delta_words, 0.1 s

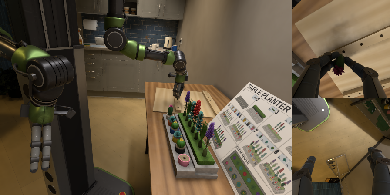R -281 334 345, -9 93 -35, 62 -22 -76, 126, tips 0 -75 146, 12 74 147, -12 74 147. L 224 370 922, 0 100 0, 59 0 81, 10, tips 0 13 144, 12 -13 147, -12 -14 146. Base. Camera 453, 3 40 92, 100 -6 0

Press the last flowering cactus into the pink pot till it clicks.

R right 0i500500500m500500500 L left 19 up 30 near 41 tipnear 1 cw 6 tipleft 1 close 10t500485494i500514494m500512495 B500500500
